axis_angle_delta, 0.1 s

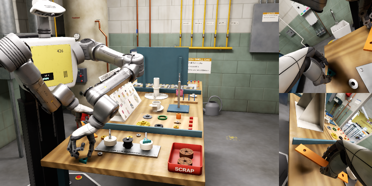R 350 38 829, 0 1 -100, 23 97 1, 23, tips 15 30 134, 26 69 135, 7 70 135, -11 47 60. L 546 -101 818, 0 0 -100, 66 75 -1, 33, tips 15 -27 134, 26 -77 135, 7 -76 136, -11 -43 71. Base. Camera 1366 -557 1324, -70 67 -26, 69 72 -1

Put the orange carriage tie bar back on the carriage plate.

right position: 0.0 0.0 0.0; gripper: 0.8; thumb: 0.1 2.0 -0.6; index: -0.2 -1.1 -0.3; middle: -0.1 -0.9 -0.3; ring: 0.0 -0.1 0.0
left position: 0.0 0.1 -1.8; rotation: 0.39 0.00 -0.92 0.4; gripper: 1.9; thumb: 0.1 -0.6 0.0; index: 0.0 0.7 0.0; middle: 0.0 0.9 0.0; ring: 0.0 0.0 0.0
base: 0.0 0.0 0.0
